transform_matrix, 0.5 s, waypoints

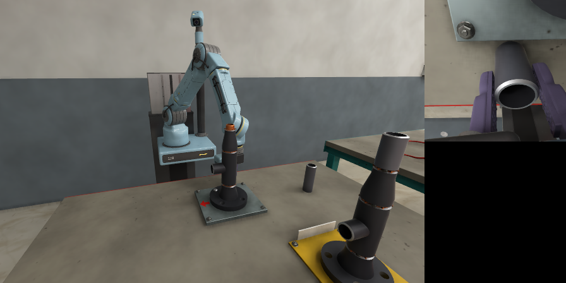R 541 166 45, 1 0 -100, 18 -98 0, 33. Base. Camera 1163 -113 406, -91 28 -32, 29 96 0
matrix: 0.983 0.183 0.011 0.541 0.183 -0.983 0.002 0.166 0.011 0.000 -1.000 0.045; gripper: 0.033
base: 0.000 0.000 0.000

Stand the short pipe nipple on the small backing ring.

matrix: 0.983 0.184 0.014 0.541 0.184 -0.983 0.004 0.166 0.015 -0.001 -1.000 0.075; gripper: 0.001
base: 0.000 0.001 0.000
